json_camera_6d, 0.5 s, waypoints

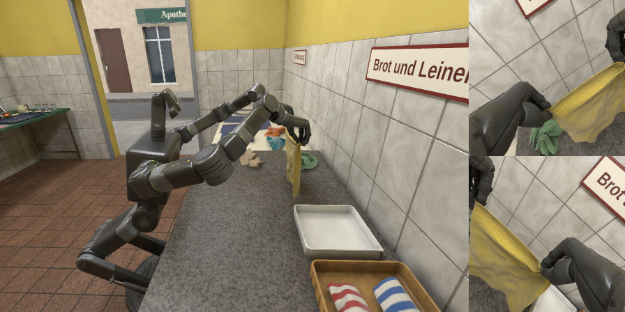R 266 -60 925, 32 83 45, 92 -39 7, 0, tips 14 39 125, 22 49 125, 5 50 126, -12 47 122, -28 49 109. L 261 -147 1118, 30 93 22, -94 25 25, 0, tips 13 -42 124, 21 -51 126, 1 -51 126, -13 -47 121, -28 -49 110. Base. Camera 604, -3 -91 -41
{"right": {"position": [0.266, -0.060, 0.925], "rotation": [-0.237, -0.393, 0.889, 0.916, -0.394, 0.071], "gripper": 0.000, "thumb": [0.014, 0.039, 0.125], "index": [0.022, 0.049, 0.125], "middle": [0.005, 0.050, 0.126], "ring": [-0.012, 0.047, 0.122], "little": [-0.028, 0.049, 0.109]}, "left": {"position": [0.261, -0.147, 1.118], "rotation": [-0.180, 0.278, -0.944, -0.936, 0.245, 0.251], "gripper": 0.000, "thumb": [0.013, -0.042, 0.124], "index": [0.021, -0.051, 0.126], "middle": [0.001, -0.051, 0.126], "ring": [-0.013, -0.047, 0.121], "little": [-0.028, -0.049, 0.110]}, "base": [0.000, 0.000, 0.000]}

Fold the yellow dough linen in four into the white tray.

{"right": {"position": [0.221, -0.033, 0.934], "rotation": [-0.236, -0.391, 0.890, 0.911, -0.407, 0.063], "gripper": 0.000, "thumb": [0.019, 0.076, 0.106], "index": [0.019, 0.028, 0.115], "middle": [0.005, 0.039, 0.120], "ring": [-0.012, 0.048, 0.122], "little": [-0.028, 0.050, 0.109]}, "left": {"position": [0.215, -0.120, 1.128], "rotation": [-0.173, 0.281, -0.944, -0.933, 0.261, 0.249], "gripper": 0.000, "thumb": [0.020, -0.077, 0.106], "index": [0.019, -0.029, 0.116], "middle": [0.005, -0.039, 0.120], "ring": [-0.013, -0.047, 0.121], "little": [-0.028, -0.049, 0.110]}, "base": [0.000, 0.000, 0.000]}
